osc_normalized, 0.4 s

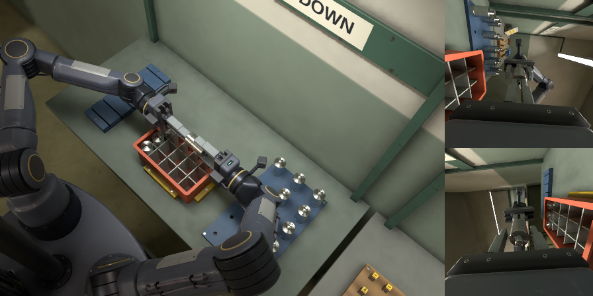R 437 -68 199, 1 100 0, 0 0 -100, 50. L 437 -14 198, 0 -100 0, 0 0 100, 9. Base. Camera 79 -458 1138, 37 32 -87, 69 -72 3

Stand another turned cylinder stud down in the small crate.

[0.009, -0.093, -0.009, -0.027, -0.006, 0.001, 0.10, 0.004, 0.072, -0.003, 0.047, 0.005, 0.000, 0.99, 0.000, 0.000, 0.000]
